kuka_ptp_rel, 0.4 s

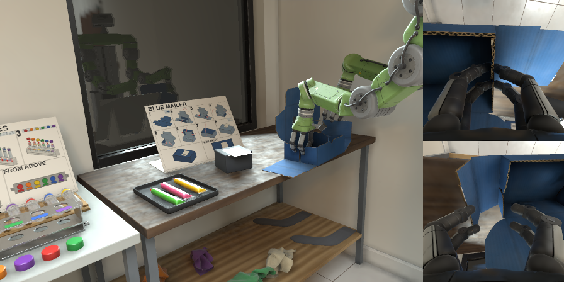R joints 11 -2 63 45 48 -112 -68, 599 -244 139, 26 15 -95, -11 99 12, 61, tips 18 -38 142, 18 38 142, -18 39 142, -18 -33 135. L joints -20 12 29 59 33 -112 -29, 570 39 52, 15 1 -99, -9 100 0, 0, tips 17 4 144, 18 -9 145, -18 -7 144, -18 7 144. Torso joints 727. Base. Camera -193 1085 426, 77 -59 -24, -62 -78 -7

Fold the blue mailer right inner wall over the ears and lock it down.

R: PTP_REL {A1 9.68, A2 23.53, A3 -13.78, A4 -19.11, A5 9.78, A6 -6.79, A7 -5.88}
R: GRIP(62.2)
L: PTP_REL {A1 -0.01, A2 -0.19, A3 0.13, A4 0.18, A5 0.06, A6 -0.13, A7 0.07}
